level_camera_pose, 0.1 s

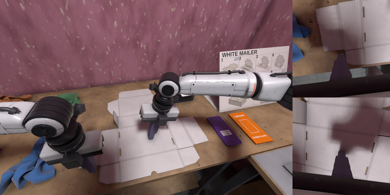R 19 458 290, -19 98 -4, 96 19 21, 0. L -178 436 158, 1 100 2, 98 -1 22, 0. Base. Head -6 40. Camera 473, 0 65 76, 100 0 0
R505614323481598496596519521000 L455609290501600502598499522000 B500500500 E500500

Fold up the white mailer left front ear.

R505616323481598496596519521000 L456615286500600500598500522000 E499500
